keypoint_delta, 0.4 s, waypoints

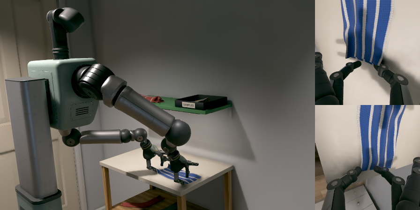R 96 673 1574, 30 89 34, 58 -46 68, 28, tips 0 -24 145, 23 102 130, 0 22 146, -23 100 132. L -36 671 1757, 37 89 27, -71 46 -53, 29, tips 0 24 145, 23 -102 130, 0 -23 146, -23 -102 130. Base. Camera 701, -1 18 98, 100 6 0

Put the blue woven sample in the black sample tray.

R506499486498503497503498503t500500500i500500500m500500500r500503498 L488498509504498503498502498t500499499i500500500m500500500r500500500 B500500500
